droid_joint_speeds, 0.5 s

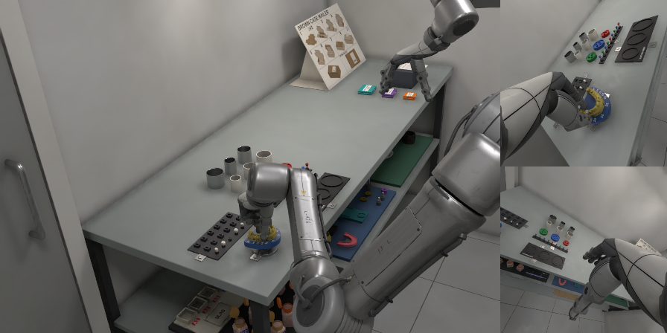R joints 56 77 -45 129 -119 80 -115, 515 -249 308, 0 0 -100, 100 0 0, 104, tips 9 -10 133, 25 112 135, 7 113 135, -11 113 131. L joints 23 32 -33 106 28 -69 21, 634 192 70, 0 0 -100, -91 41 0, 5, tips 16 -35 135, 17 -66 136, 7 -47 79, -10 -43 70. Torso joints 861. Base. Camera -137 938 843, 64 -60 -48, -72 -69 -8

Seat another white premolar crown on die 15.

[0.00, 0.00, 0.00, 0.00, 0.00, 0.00, 0.00, 0.00, 0.000, 0.000, 0.000, 0.000, 0.000, 0.000, 0.000, 0.000, 0.000, 0.000, 0.000, 0.000, 0.05, -0.07, 0.08, -0.08, -0.18, -0.14, 0.27, 0.95, 0.000, 0.000, 0.000, 0.001, 0.002, 0.000, 0.000, 0.000, 0.002, 0.000, 0.000, 0.002, 0.000, 0.000, 0.000, 0.000]
